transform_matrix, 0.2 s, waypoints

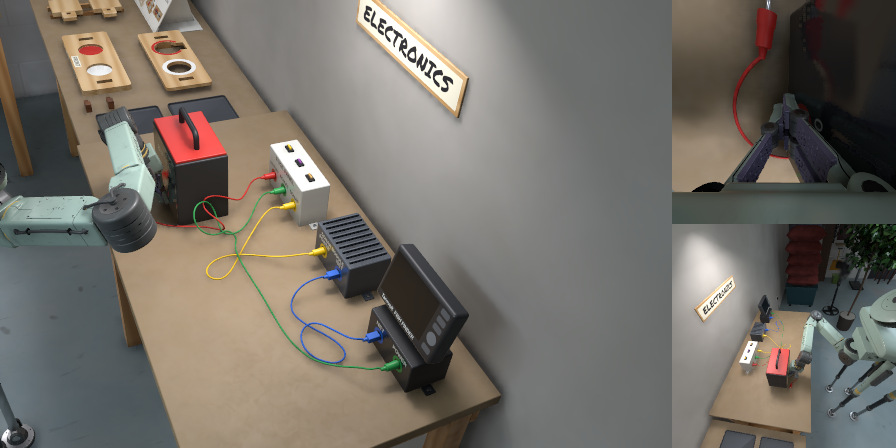R 620 118 29, 34 0 -94, 94 0 34, 0. Base. Camera 333 -1230 1146, 39 65 -66, 89 -44 10
matrix: -0.001 0.940 0.342 0.620 1.000 0.002 0.000 0.118 -0.001 0.342 -0.940 0.029; gripper: 0.000
base: 0.000 0.000 0.000

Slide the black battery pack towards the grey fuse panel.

matrix: 0.001 0.920 0.391 0.646 1.000 -0.002 0.004 0.118 0.005 0.391 -0.920 0.029
